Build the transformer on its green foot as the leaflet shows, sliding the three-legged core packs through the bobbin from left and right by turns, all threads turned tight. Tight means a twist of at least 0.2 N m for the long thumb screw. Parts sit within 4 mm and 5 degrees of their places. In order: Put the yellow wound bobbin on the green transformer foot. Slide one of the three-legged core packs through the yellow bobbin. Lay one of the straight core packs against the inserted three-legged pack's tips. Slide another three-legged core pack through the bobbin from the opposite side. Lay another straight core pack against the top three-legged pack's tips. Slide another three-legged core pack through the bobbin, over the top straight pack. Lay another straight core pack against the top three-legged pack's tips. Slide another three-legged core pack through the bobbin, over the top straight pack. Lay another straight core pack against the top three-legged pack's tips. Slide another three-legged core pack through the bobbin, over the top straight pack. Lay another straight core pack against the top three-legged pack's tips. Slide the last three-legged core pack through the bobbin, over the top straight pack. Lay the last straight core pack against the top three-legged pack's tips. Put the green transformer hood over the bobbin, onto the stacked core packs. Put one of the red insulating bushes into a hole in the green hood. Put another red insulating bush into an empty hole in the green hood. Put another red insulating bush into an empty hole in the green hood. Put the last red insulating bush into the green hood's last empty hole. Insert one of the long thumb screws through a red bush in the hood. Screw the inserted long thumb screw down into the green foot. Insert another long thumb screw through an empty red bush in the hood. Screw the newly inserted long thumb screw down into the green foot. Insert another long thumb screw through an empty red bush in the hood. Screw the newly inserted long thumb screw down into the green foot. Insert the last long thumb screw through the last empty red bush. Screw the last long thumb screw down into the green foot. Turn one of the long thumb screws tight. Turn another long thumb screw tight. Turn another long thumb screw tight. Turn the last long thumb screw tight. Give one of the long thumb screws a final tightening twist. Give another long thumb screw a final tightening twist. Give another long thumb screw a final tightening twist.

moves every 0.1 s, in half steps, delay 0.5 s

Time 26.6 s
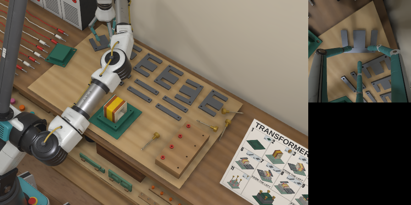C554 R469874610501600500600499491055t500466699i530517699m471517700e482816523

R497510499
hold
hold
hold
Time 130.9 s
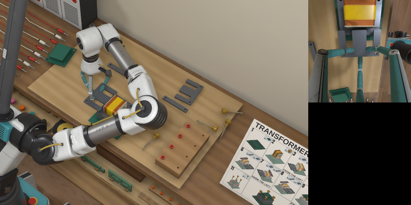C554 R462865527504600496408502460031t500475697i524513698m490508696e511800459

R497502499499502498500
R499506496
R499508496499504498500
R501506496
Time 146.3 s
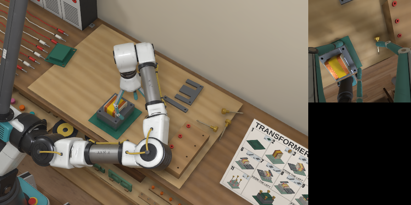C554 R507859505516598493512491401103t500441699i550529699m450529699e515814428

R583510548499422504500t500504500i495497500m505497500
R584510550497422505500i499499500m501500500
R584510550497422505500t500501500i499499500m501499500e508504544
R583510552497422505500t500507499i493496499m507496499e508500554
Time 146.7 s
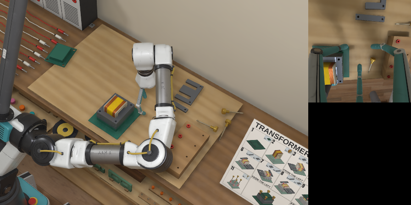C554 R521862514513599501555493417071t500458699i536521699m464521699e517817429

R582510551497422503500t500501500i498499500m501499500e507498565
R582512551496422501500t500502500i497499500m502499500e506500574
R583512552496422501500t500499501i503502501m497502501e503500583
R583512552494422502500
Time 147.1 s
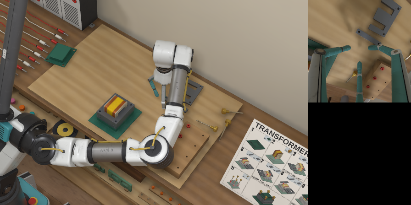C554 R536864523508600504587495451060t500463699i531518699m469518699e518818435

R580510551494422500500i502501500
R575512547494428500500
R562514540495438497500
R540522527497458499500
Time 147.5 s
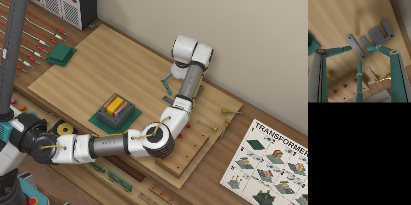C554 R551866532503600504600498495053t500466699i528516699m472516699e519817447

R522524514499476498500
R508516504
R500506500
hold
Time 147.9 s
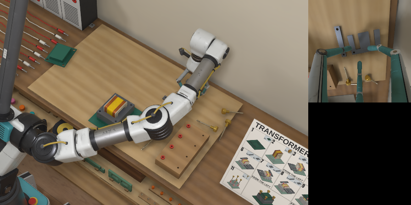C554 R564869540500600501593500538056t500466700i530517699m470517700e518817465

hold
hold
hold
hold
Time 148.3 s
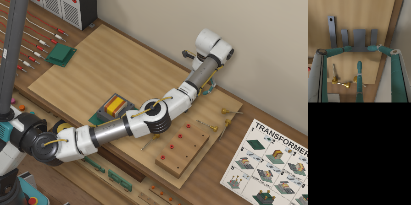C554 R568873542500600500588500547056t500466700i530517699m470517700e518819469

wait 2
R496502499
R496510499
R496522499500498500500
R496532499
R495534497
R495532497
R495526497
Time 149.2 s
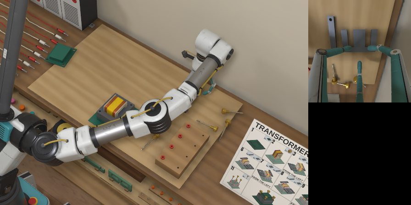C554 R568873542500600500588500547056t500466700i530517699m470517700e518819468

R496520499
hold
R497508499498500501500
Rt500499500m500499500
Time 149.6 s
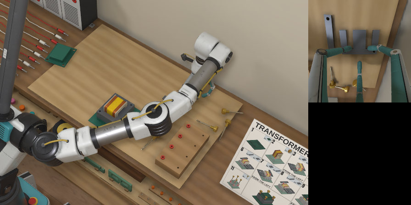C554 R568879542500600500588500548056t500466700i530517699m470517700e519822467

Rt500502500i498499500m502498500
Rt500508500i493496500m507496500
R497506499t500512500i490494500m510494500
Rt500512500i490494500m510494500
